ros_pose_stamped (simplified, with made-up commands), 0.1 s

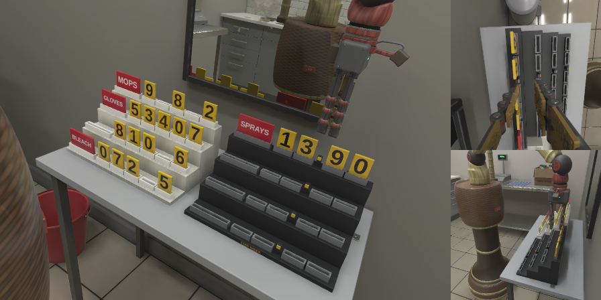R 762 -139 1022, 0 0 -100, -96 -26 0, 30. Base. Camera 131 -399 1272, 65 58 -49, 71 -69 13
pose: {position: {x: 0.7618, y: -0.1395, z: 1.0221}, orientation: {x: -0.795, y: 0.607, z: 0.000, w: 0.002}}
gripper: {position: 0.0300}
base: {forward: 0.0000, left: 0.0000, turn_left: 0.000}

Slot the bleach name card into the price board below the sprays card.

pose: {position: {x: 0.7357, y: -0.0929, z: 1.0195}, orientation: {x: -0.795, y: 0.606, z: 0.005, w: 0.002}}
